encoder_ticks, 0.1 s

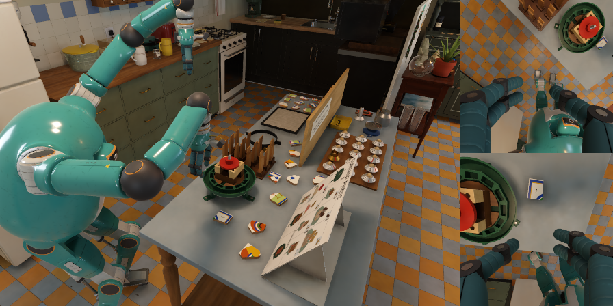R joints 109 60 -64 97 -78 102 4, 495 -150 214, 0 0 -100, -52 -86 0, 45, tips 0 -32 145, 12 31 147, -12 31 147. L joints 149 56 -91 64 -55 115 -46, 485 168 454, 0 0 -100, 0 -100 0, 34, tips 0 26 145, 12 -25 146, -12 -25 146. Torso joints 436. Base. Camera 438 -922 803, 16 81 -57, 98 -18 1
3288,2727,1314,3148,1160,3204,2098,45,0,-32,145,12,31,147,-12,31,147,3747,2682,1012,2771,1420,3358,1527,34,0,26,145,12,-25,146,-12,-25,146,436,0,0,2048

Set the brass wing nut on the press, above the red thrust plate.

3288,2727,1314,3147,1160,3204,2097,45,0,-31,145,12,31,147,-12,31,147,3746,2681,1012,2770,1420,3357,1526,35,0,27,145,12,-25,146,-12,-25,146,436,39,32,1998
